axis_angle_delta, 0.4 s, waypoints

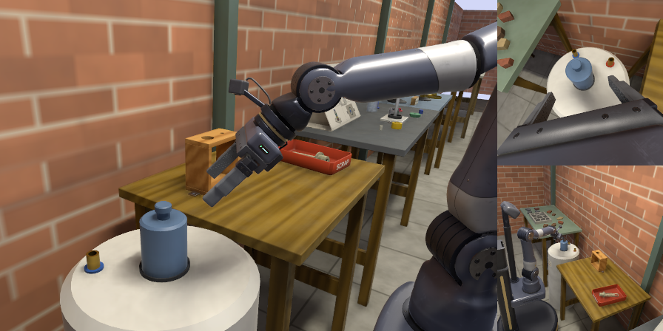R 432 274 164, 55 41 -73, 60 -80 0, 105. Base. Camera 76 725 402, 51 -79 -34, -83 -55 5

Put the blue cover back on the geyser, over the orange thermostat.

done
